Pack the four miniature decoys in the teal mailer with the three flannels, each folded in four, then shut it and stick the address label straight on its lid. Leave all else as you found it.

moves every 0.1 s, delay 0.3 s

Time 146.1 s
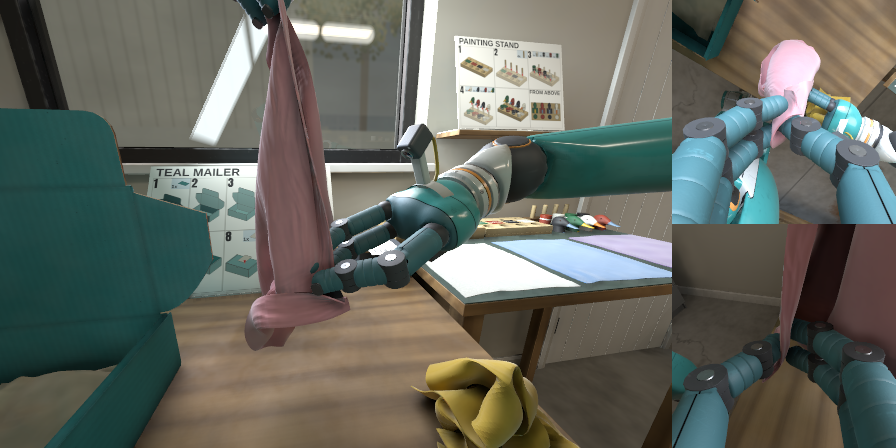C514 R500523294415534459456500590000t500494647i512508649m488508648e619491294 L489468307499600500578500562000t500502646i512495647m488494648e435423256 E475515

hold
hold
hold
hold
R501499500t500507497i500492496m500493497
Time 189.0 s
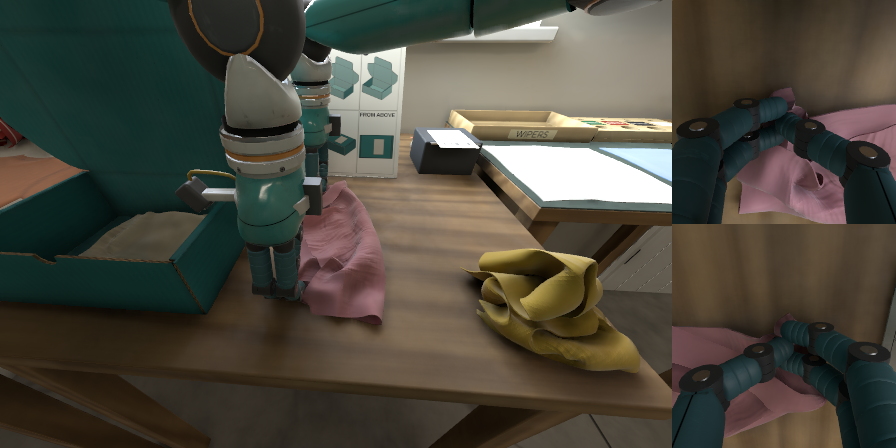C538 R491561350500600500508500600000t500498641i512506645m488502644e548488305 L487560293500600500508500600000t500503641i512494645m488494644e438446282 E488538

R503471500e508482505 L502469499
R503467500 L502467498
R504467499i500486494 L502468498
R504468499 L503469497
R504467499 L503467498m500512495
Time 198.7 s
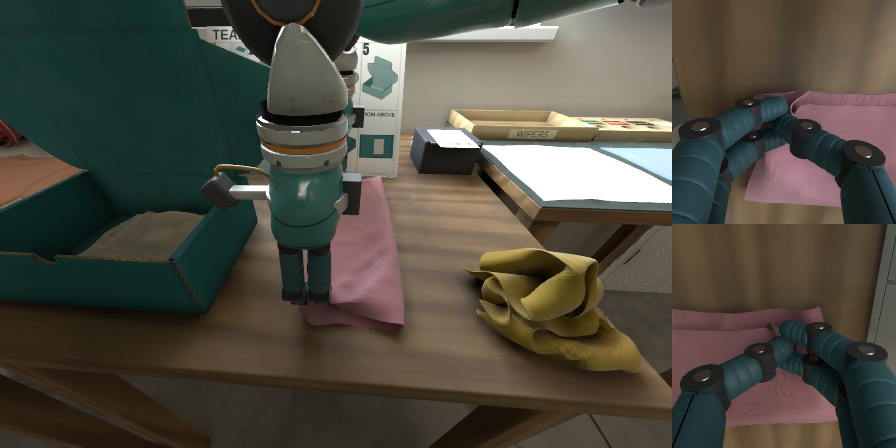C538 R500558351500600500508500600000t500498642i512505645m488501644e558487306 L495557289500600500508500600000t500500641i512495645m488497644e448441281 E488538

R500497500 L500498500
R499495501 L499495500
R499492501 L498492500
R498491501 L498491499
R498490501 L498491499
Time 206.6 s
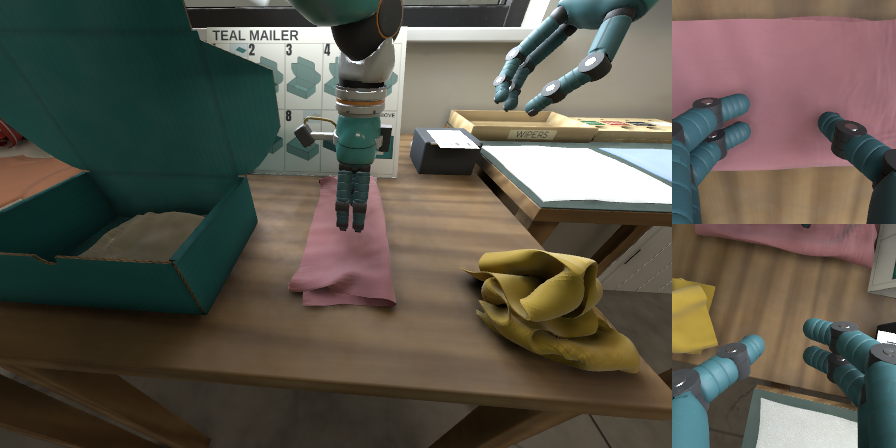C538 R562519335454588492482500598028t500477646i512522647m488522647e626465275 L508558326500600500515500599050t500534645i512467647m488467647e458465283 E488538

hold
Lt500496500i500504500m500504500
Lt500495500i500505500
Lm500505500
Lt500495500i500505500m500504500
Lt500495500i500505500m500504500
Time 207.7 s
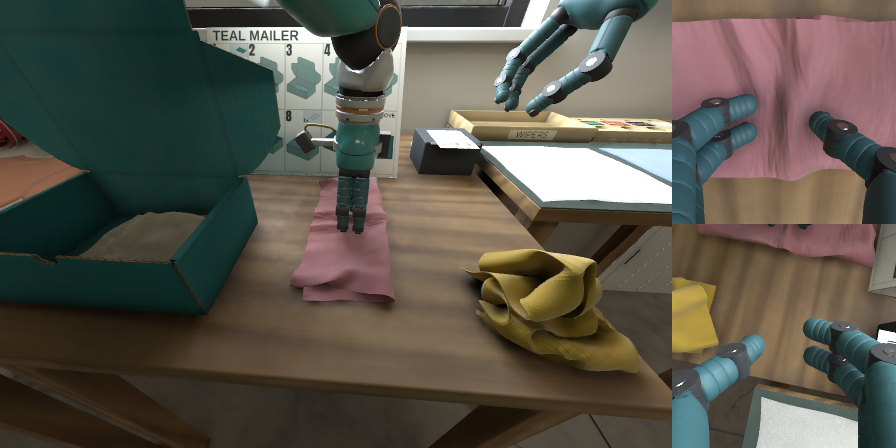C538 R562519335454588492482500598029t500477646i512522647m488522647e626465275 L508560327500600500515500599037t500527645i512473646m488473646e458466283 E488538

Lt500495500i500504500m500504500
Lt500495500i500504500
Lt500495500i500504500m500504500
Lt500495500i500504500
Lt500496500i500504500m500504500
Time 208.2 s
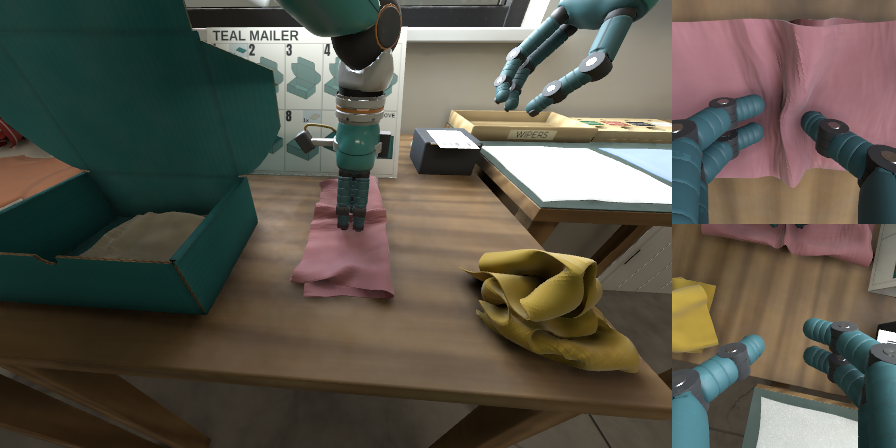C538 R562519335454588492482500598029t500477646i512522647m488522647e626465275 L508560327500600501515499599025t500521645i512478646m488478646e458466283 E488538

Lt500496500i500504500
Lt500496500i500504500m500503500
Lt500496500i500504500m500503500
Lt500496500i500504500m500503500
Lt500496500i500504500m500503500
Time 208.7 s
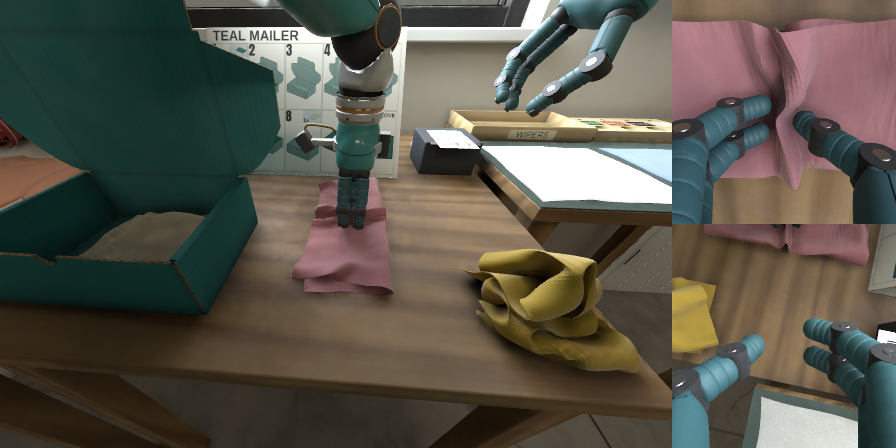C538 R562519335454588492482500598029t500477646i512522647m488522647e626465275 L508560327500600501515499599015t500515645i512483646m488482646e458466283 E488538

Lt500496500i500504500m500503500
Lt500496500i500505500m500503500
Lt500496500m500503501
Lt500496500i500505500m500504501
Lt500495500i500505500m500504500
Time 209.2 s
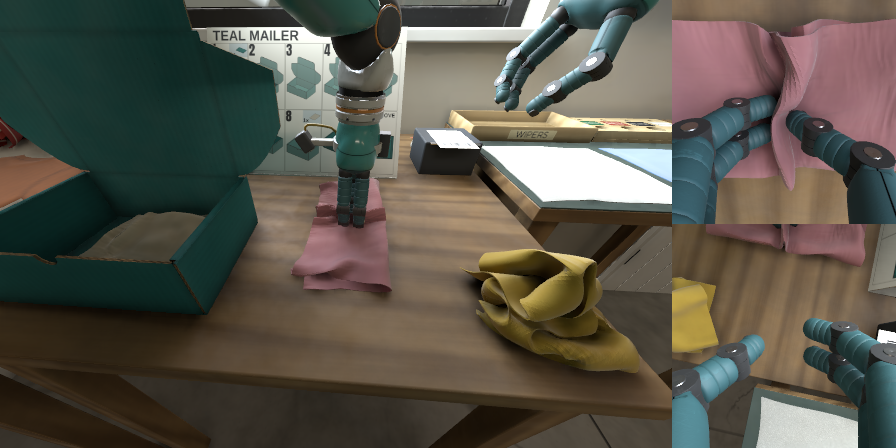C538 R562519335454588492482500598029t500477646i512522647m488522647e626465275 L508560327500600501515499599006t500510645i512487647m488486646e458466283 E488538

Lt500500499i500506500m500505500
Lt500500499i500501499m500506499
hold
Li500500499m500506499
Lt500499500i500501500m500501500
Lt500492496i500508497m500507497
Lt500484492i500514494m500513494
Lt500478487i500518491m500517491
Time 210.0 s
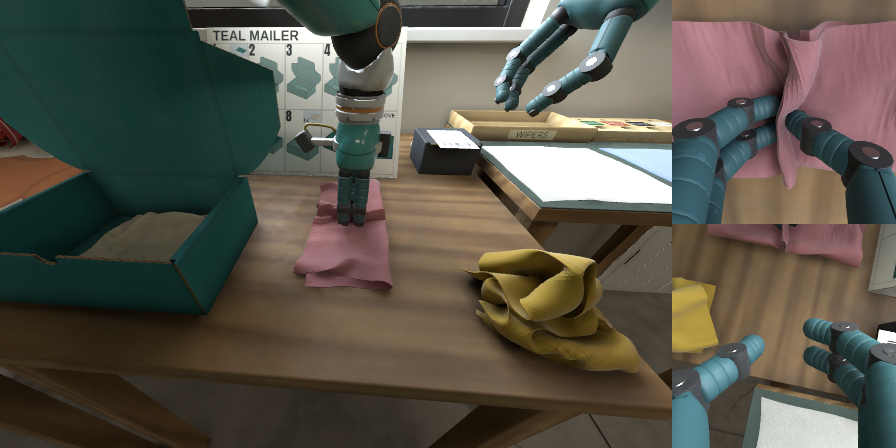C538 R562519335454588492482500598029t500477646i512522647m488522647e626465275 L508559327500600500515500599003t500510646i512489647m488491647e458466283 E488538

Lt500478488m500517492
Li500517492
L500502499
hold
L500501499
L501494498
L501485498
L502474497500499500500
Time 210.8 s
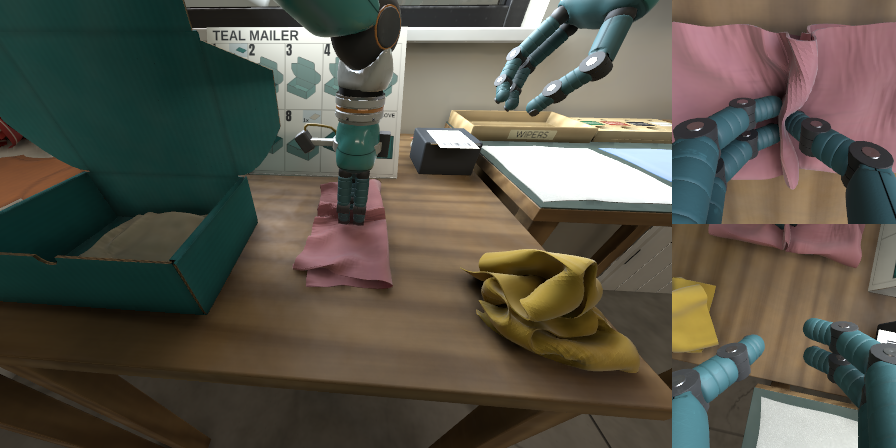C538 R562519335454588492482500598029t500477646i512522647m488522647e626465275 L508560327500600501515499599000t500509645i512491646m488492646e458466283 E488538

L502468494500498500500
L502466492500496500500
L501467489499494500500e494469497
L500467487499493500500
L499467487500492500500
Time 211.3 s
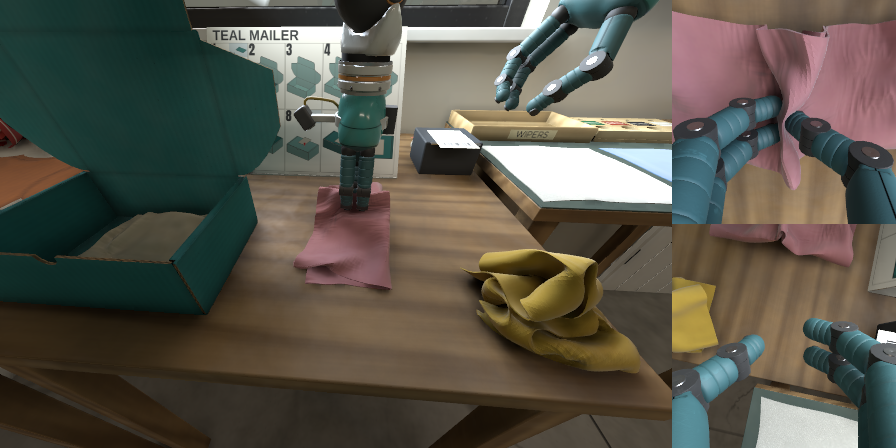C538 R562519335454588492482500598029t500477646i512522647m488522647e626465275 L509550325500600501514499599000t500509645i512491646m488492646e456458283 E488538

L498468487500490500500
L496470487499487500500
L494475488499484500500
L493479489500483500500
L492482490500483500500
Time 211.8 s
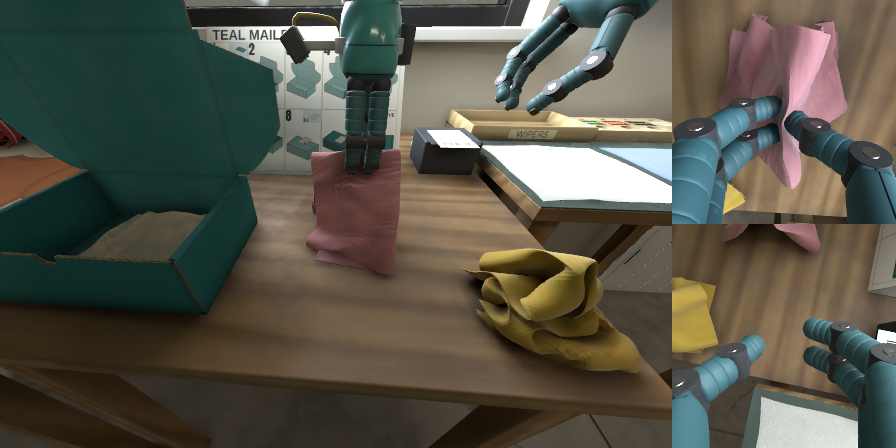C538 R562518335454588492482500598029t500477646i512522647m488522647e626464275 L509532319500600501500499600000t500508645i512491646m488492646e452441281 E488538

L492483491500483500500
L492484491500484500500
L492485492500484500500
L492485492499483500500
L492486492499483500500
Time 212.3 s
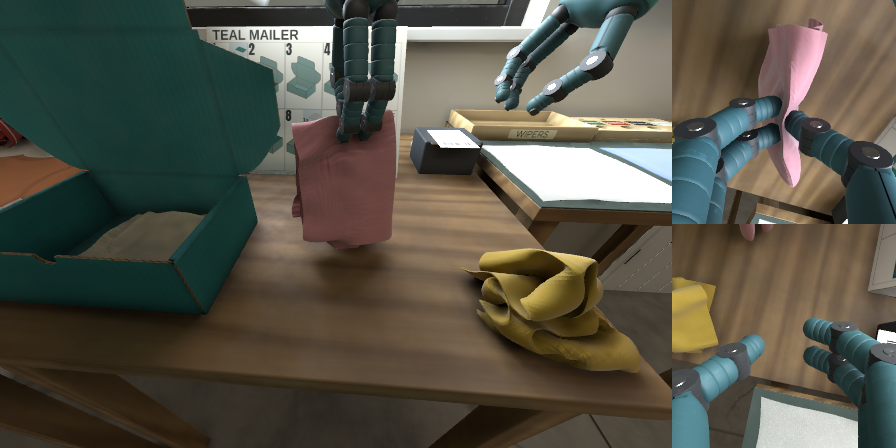C538 R562518335454588492482500598029t500477646i512522647m488522647e626464275 L505520313500600500469500595000t500508645i512491646m488492646e448429277 E488538

L492487493500483500500
L491488494500483500500
L491489495500484500500
L490490496500484500500
L489492496500484501500
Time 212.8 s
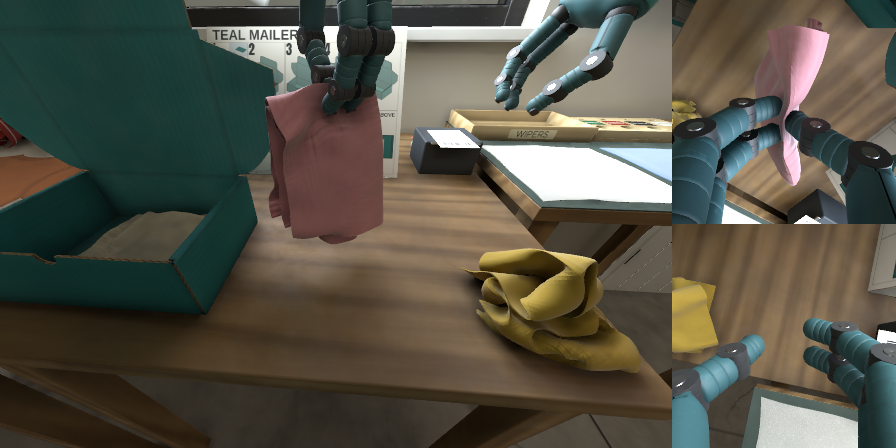C538 R562518335454588492482500598029t500477646i512522647m488522647e626464275 L500513308500600500442500581000t500508645i512491646m488492646e444421272 E488538

L489493497500483500500e496489492
L489494498500483500500e497489492
L489494499500483500500e496491493
L489494499500484500500e497491493
L488496499499484500500
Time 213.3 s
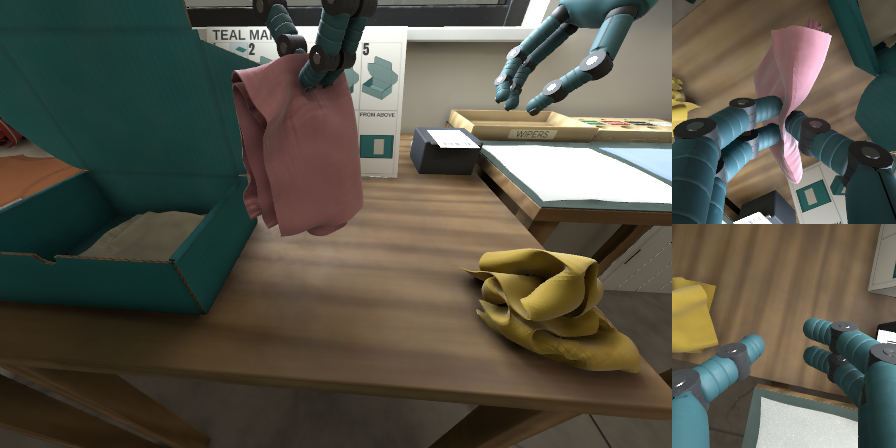C538 R562519335454588492482500598029t500477646i512522647m488522647e626465275 L495508306500600500420500560000t500508645i512491646m488492646e441414268 E488538

L490494499500485500500
L491496499500486500500
L493496499500490500500
L495497499500493500500
hold
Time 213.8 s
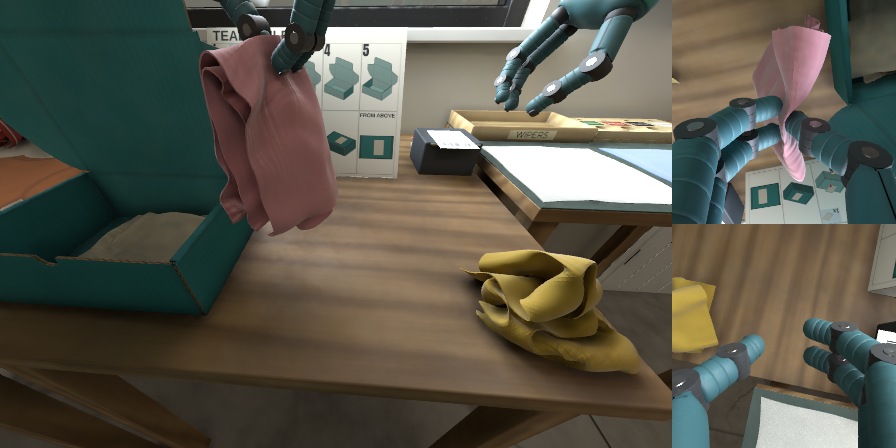C538 R562519335454588492482500598029t500477646i512522647m488522647e626465275 L489505306500600500406500533000t500508645i512491646m488492646e439410264 E488538

hold
hold
hold
hold
hold
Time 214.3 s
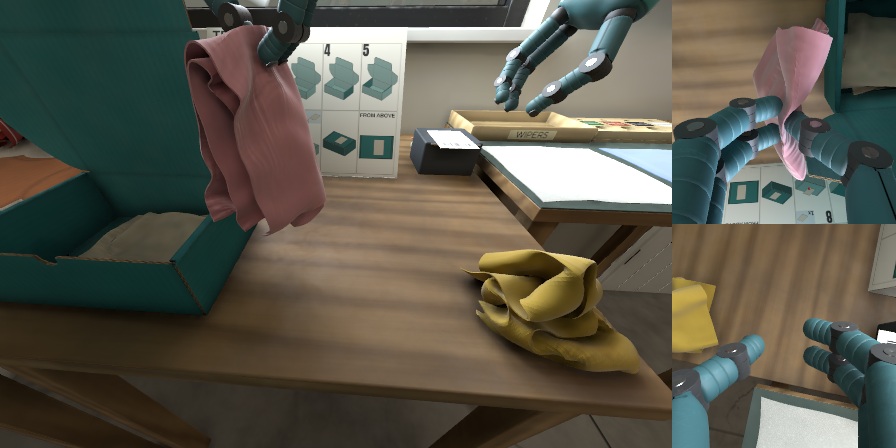C538 R562519335454588492482500598029t500477646i512522647m488522647e626465275 L487504305500600500402500522000t500508645i512491646m488492646e438408262 E488538

hold
hold
L497506501500499500500
L494512501500498500500
L491518502500497500500
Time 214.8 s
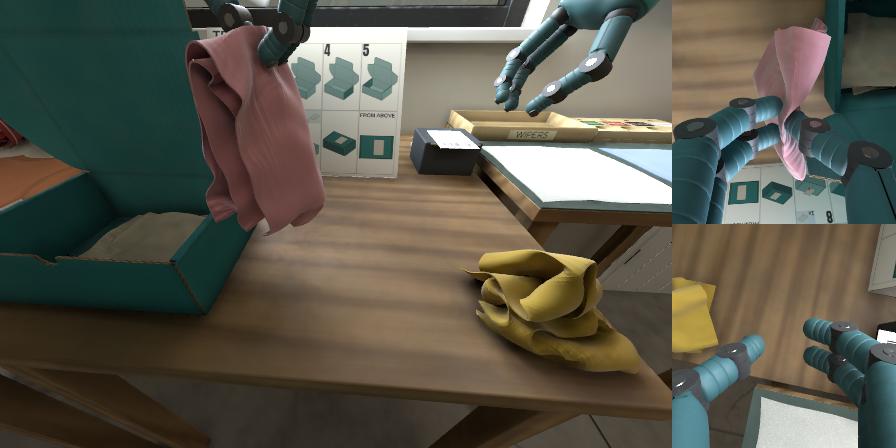C538 R562519335454588492482500598029t500477646i512522647m488522647e626465275 L487504305500600500402500522000t500508645i512491646m488492646e438408262 E488538

L489521502500496500500
L485523502500496500500
L483522502500497499500
L481519503500498498500
L479517503500498497500
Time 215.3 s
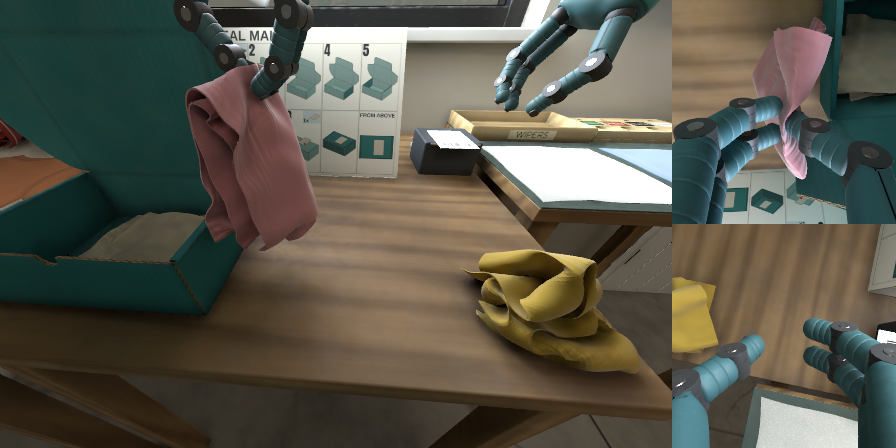C538 R562519335454588492482500598029t500477646i512522647m488522647e626465275 L483511306500600500402500518000t500508645i512491646m488492646e437411264 E488538

L477515503500499496500
L477515503499499496500
L476514502499499496500
L476514502500499496500e472515500
L476514502500499496500e468518499
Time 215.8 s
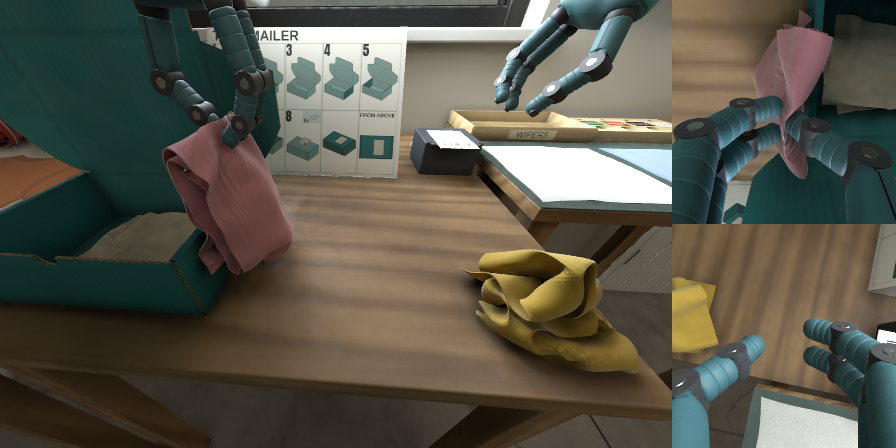C538 R562519335454588492482500598029t500477646i512522647m488522647e626465275 L473521308504600500401504514000t500508645i512491646m488492646e429416266 E488538

L477514503499499496500
L476513503499499496500
L477515502500499496500
L476515502500500496500
L476514502499500496500
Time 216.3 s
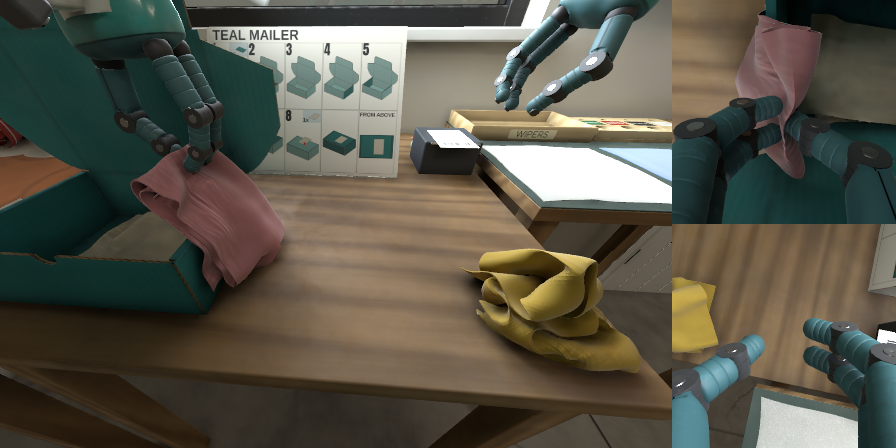C538 R562518335454588492482500598029t500477646i512522647m488522647e626464275 L460528309512599499401512512000t500508645i512491646m488492646e414424266 E488538

L476514502499500495500
L477514501500500495500
L477514501500500495500
L477515502499500495500
L477516502499500496500
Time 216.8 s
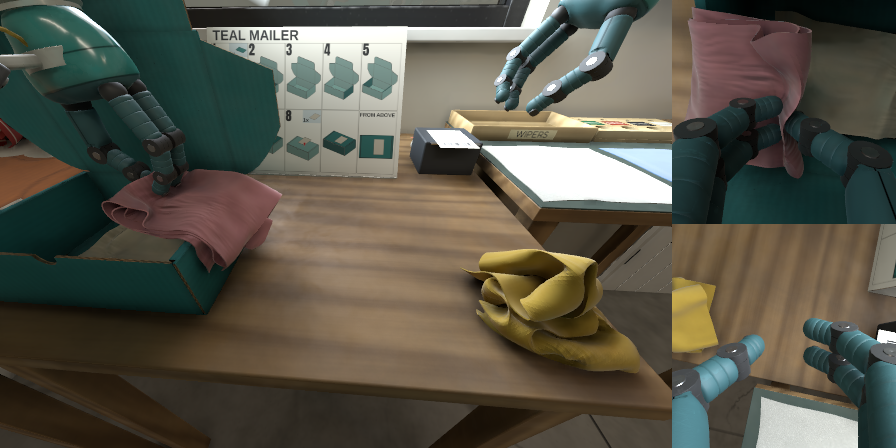C538 R562519335454588492482500598029t500477646i512522647m488522647e626465275 L448536310520598498403520511000t500508645i512491646m488492646e402432264 E488538

L478516502500500497500
L479517501
L480518501
L480518501500500502500
L481517502500500505500
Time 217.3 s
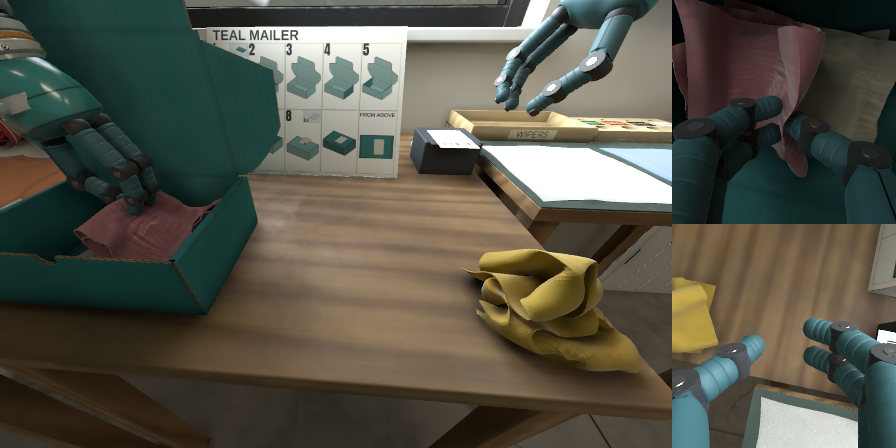C538 R562519335454588492482500598029t500477646i512522647m488522647e626465275 L436544311528596497405528511000t500508645i512491646m488492646e392442260 E488538

L483513501501500508500e502503503
L486508500502500510500e503500503
L490504500502500510500e503498502
L494502501501500507500e503500503
hold
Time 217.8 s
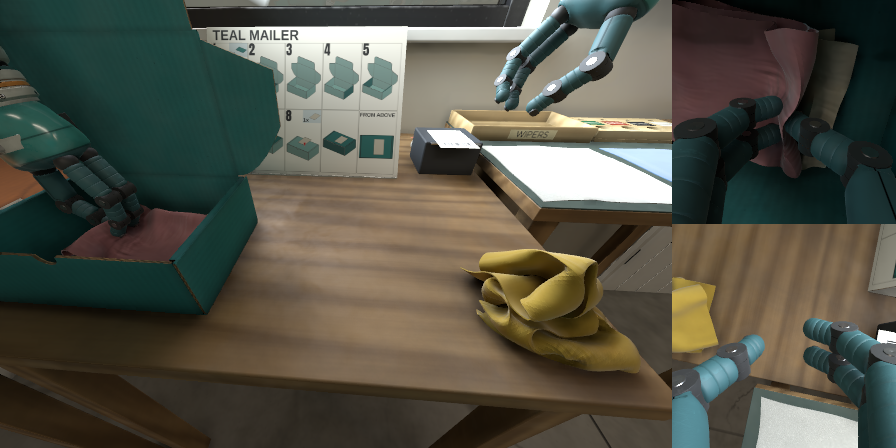C538 R562519335454588492482500598029t500477646i512522647m488522647e626465275 L425553312522597497403522511000t500508645i512491646m488492646e391447261 E488538

L499501500500500501500
L500499500
hold
hold
L500500501500500501500
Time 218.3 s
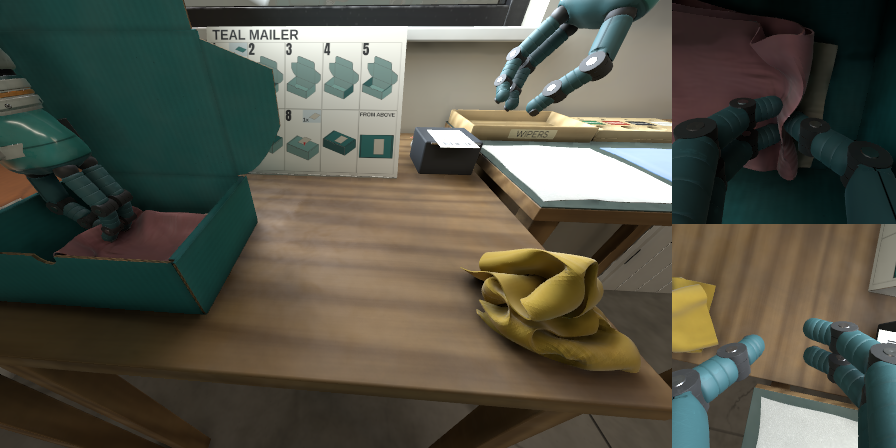C538 R562519335454588492482500598029t500477646i512522647m488522647e626464275 L422554312512599499401512512000t500508645i512491646m488492646e392447261 E488538

L499499501500500503500e501500501
L498499502500500504500e501500501
L497499502501500505500e502500502
L497499502501500505500
L499499502500500504500
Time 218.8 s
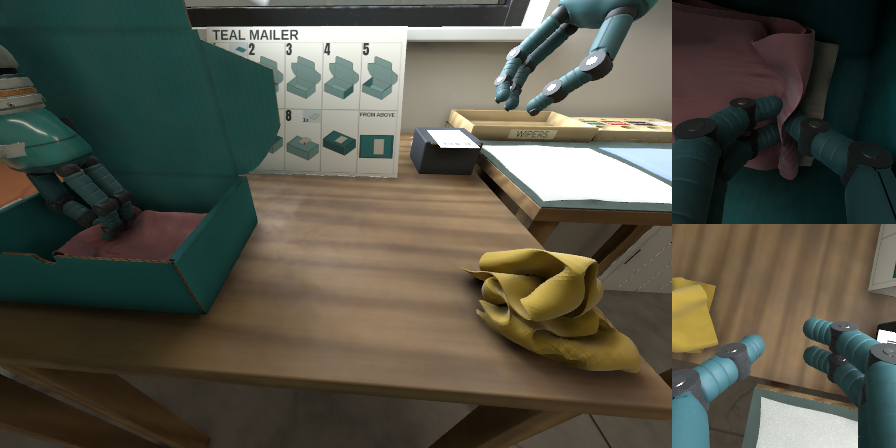C538 R562519335454588492482500598029t500477646i512522647m488522647e626464275 L422554312510600499401510512000t500508645i512491646m488492646e392447262 E488538

hold
hold
L499500500
hold
hold
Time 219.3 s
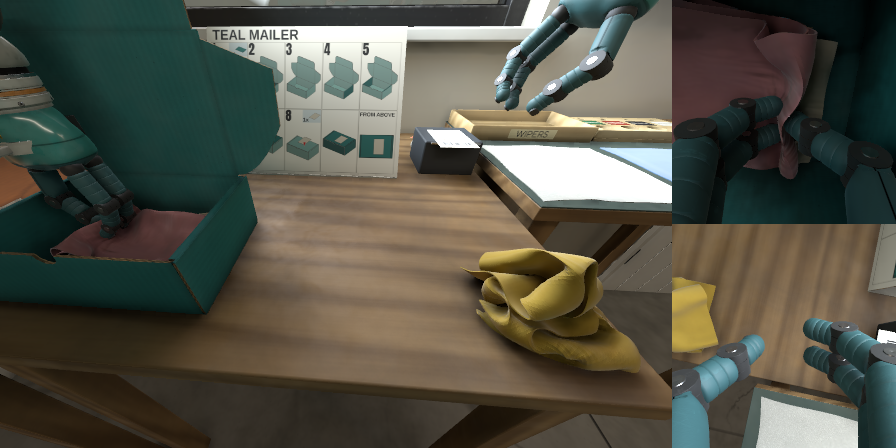C538 R562518335454588492482500598029t500477646i512522647m488522647e626464275 L421554313503600499401503512000t500508645i512491646m488492646e394446263 E488538

Lt500482490i500515494m500514493
Lt500492495i500506497m500506497
Lt500505500i500496500m500495500
Lt500511501i500491501m500490501
Lt500512501i500490501m500489501
Lt500509501m500492501
Lt500503500i500497500m500497500
hold
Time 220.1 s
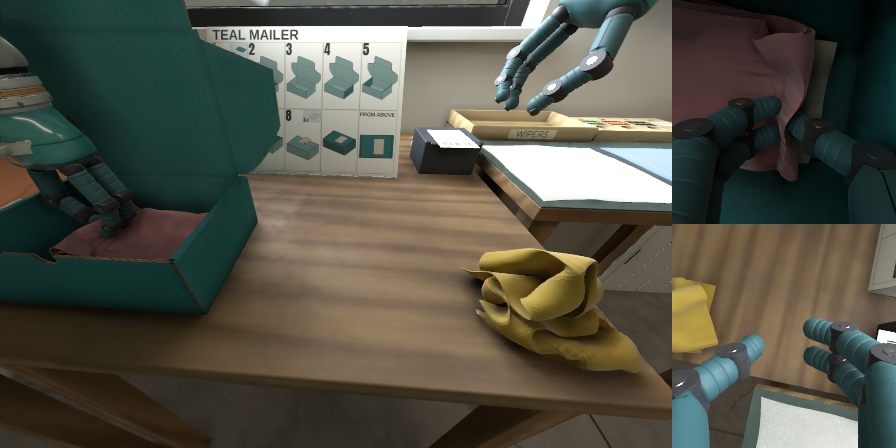C538 R562518335454588492482500598029t500477646i512522647m488522647e626464275 L421554313503600499401503512006t500512645i512489646m488489646e394446263 E488538

hold
hold
L500496500
L499492499
L497488498501500501500
L495486498500500502500i500499500m500499500e495493493
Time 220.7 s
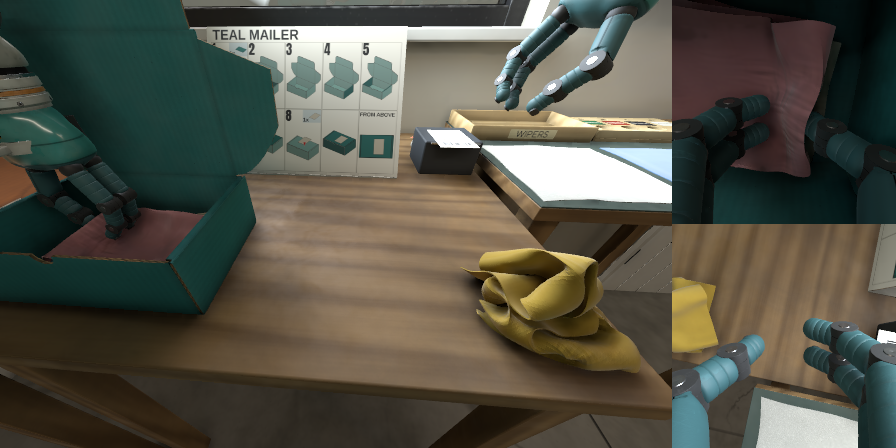C538 R562518335454588492482500598029t500477646i512522647m488522647e626464275 L421554313503600499401503512021t500520645i512482646m488482647e394446263 E488538

L495484498500500502500e495493493
L497485497500500502500e497491494
L501485498
L504484498t500502500i500498500m500498500
L506485498
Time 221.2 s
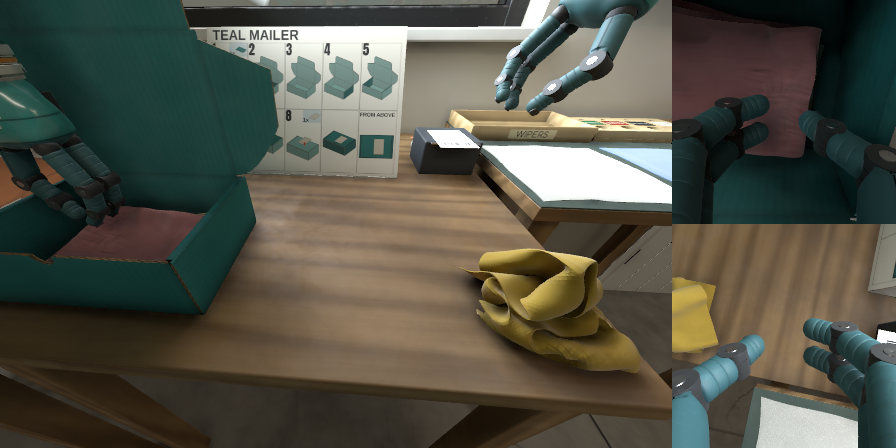C538 R562519335454588492482500598029t500477646i512522647m488522647e626464275 L419547312501600500401501512022t500520645i512481646m488481647e392443260 E488538

L508486499500501500500t500502500
L510486499
L510486499500502500500
L510487498500502500500
L510487498500502500500
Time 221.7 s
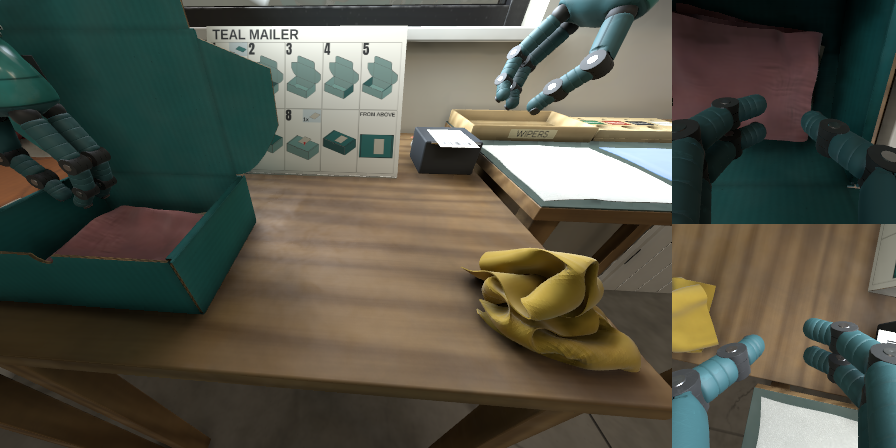C538 R562518335454588492482500598029t500477646i512522647m488522647e626464275 L421538311500600500401500513025t500522645i512479647m488479647e391437258 E488538

L509488498
L508490499500501500500
L506492499500501500500
L504495499
L502497500
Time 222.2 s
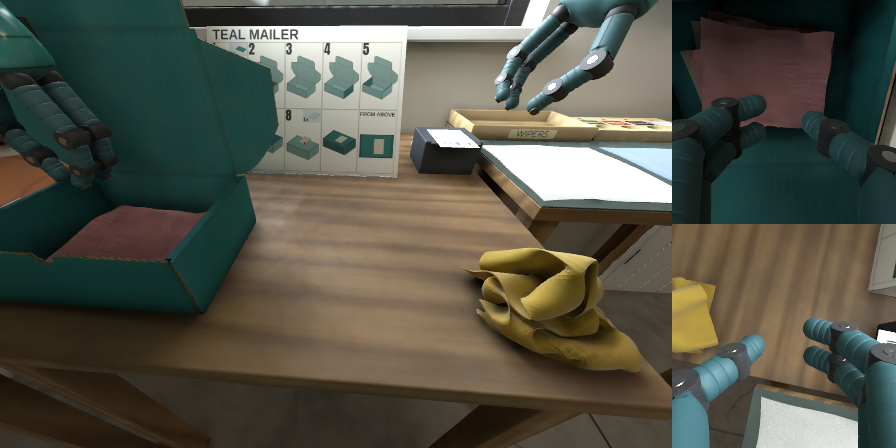C538 R562518335454588492482500598029t500477646i512522647m488522647e626464275 L427531310500600500401500516026t500522645i512479647m488479647e393433257 E488538

hold
hold
hold
L510499499500504500500t500499500i500501500m500501500
L521498497500508500500
L533496495500511500500
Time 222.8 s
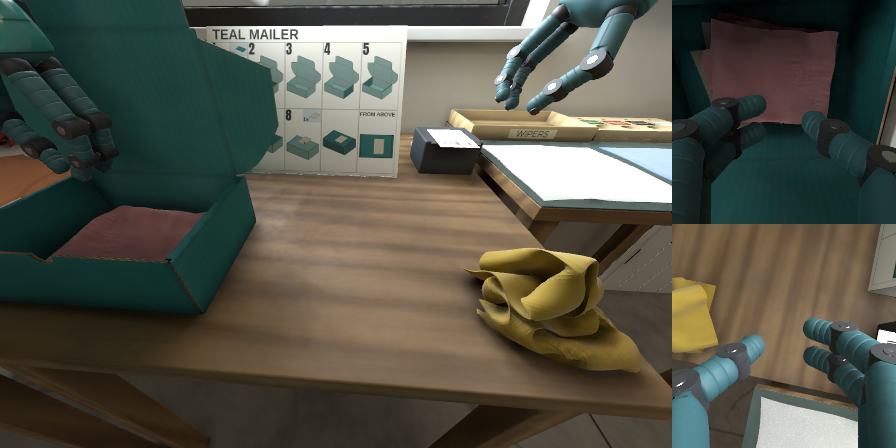C538 R562518335454588492482500598029t500477646i512522647m488522647e626464275 L428529310500600500401500516026t500522645i512479647m488479647e393432256 E488538

L540494494500514500500
L542494494500515500500
L543494494500515500500
L541496495500516499500e523495513
L539498495500517498500m500501500
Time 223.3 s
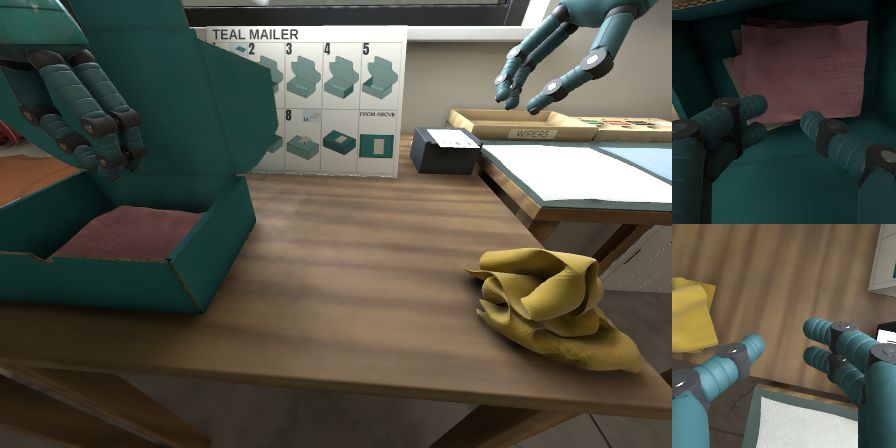C538 R562518335454588492482500598029t500477646i512522647m488522647e626464275 L441528308500600500405500531024t500521645i512480646m488480647e398430260 E488538

L536500496501517497500t500499500i500501500
L531503496501517497500
L528504498502517496500
L525505499502517496500
L524506498501517496500
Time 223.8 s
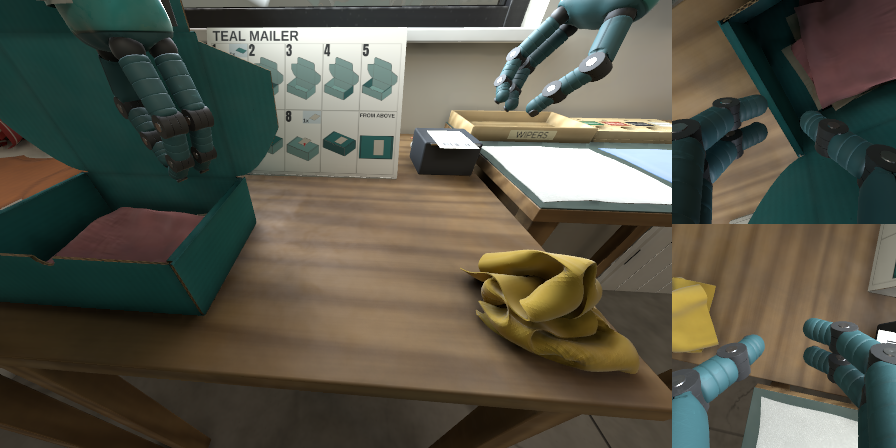C538 R562519335454588492482500598029t500477646i512522647m488522647e626465275 L462527305502600501419501558023t500521645i512480646m488480647e409429267 E488538

L522506499501517496500
L521507500502517495500
L520507500502517495500
L520507499502517495500
L520508499502517495500
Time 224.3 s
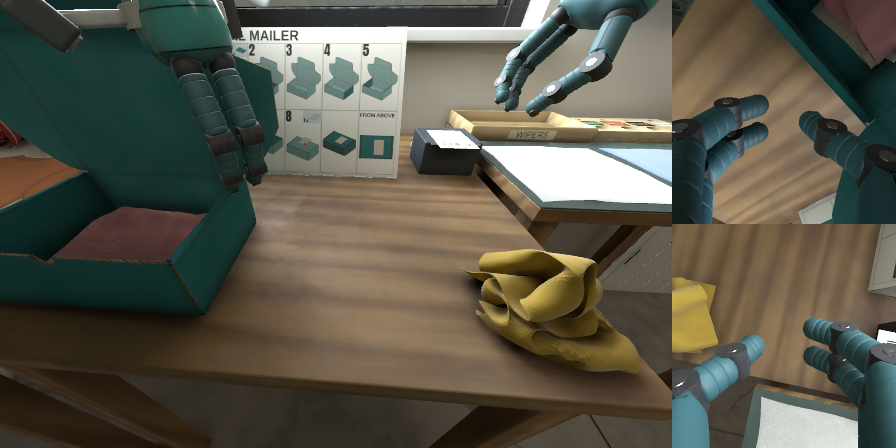C538 R562519335454588492482500598029t500477646i512522647m488522647e626465275 L476529304509600502441504581022t500520645i512481646m488481647e414433271 E488538

L520508499502517495500
L520508499502516495500
L521507500502516495500
L522508499502517495500
L522509500502517494500
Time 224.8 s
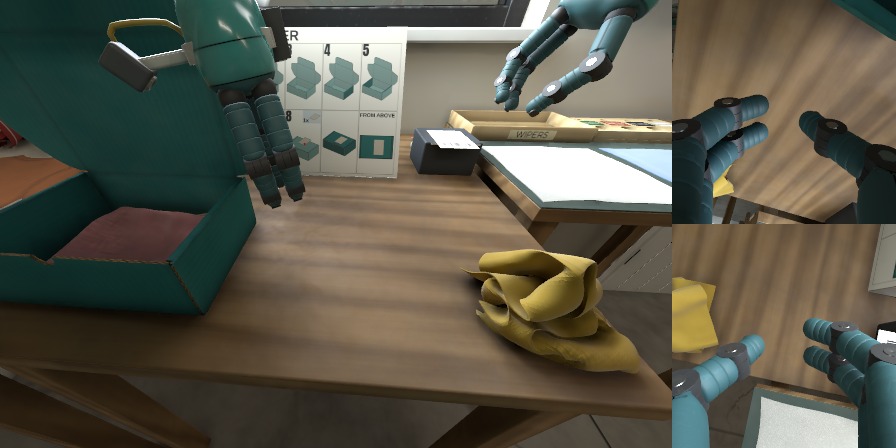C538 R562519335454588492482500598029t500477646i512522647m488522647e626465275 L487533304518598501470504595022t500520645i512481646m488481647e417440275 E488538

L523510500501517494500
L525511500501516494500
L528513500501516493500
L531517500500514491500
L534520500499513490500
